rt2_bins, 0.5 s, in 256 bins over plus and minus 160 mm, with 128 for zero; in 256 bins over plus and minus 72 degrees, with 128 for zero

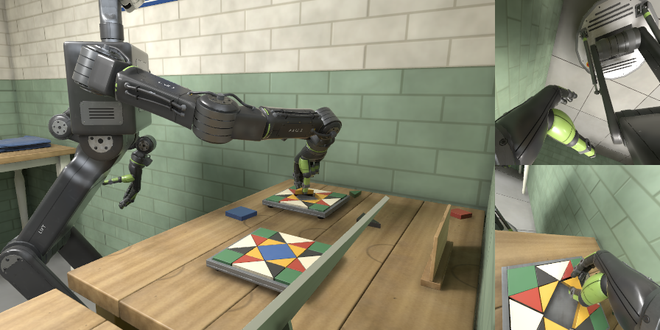R 562 -144 860, 0 0 -100, -7 100 0, 17, tips 15 30 124, 24 61 125, 6 63 125, -10 42 56, -22 42 51. L -62 193 755, -86 -22 -46, -38 -32 87, 96, tips 15 12 123, 21 -106 124, 4 -106 125, -13 -107 122, -28 -104 102. Base. Camera 298 -1105 1135, 10 97 -21, 99 -10 0

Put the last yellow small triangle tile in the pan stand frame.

0 127 132 128 128 128 128 211 127 119 130 129 133 129 128 132 129 128 127 128 128 128 128 128 128 128 128 128 128 0 128 128 128 128 128 128 128 128 128 128 128 128 128 128 128 128 128 128
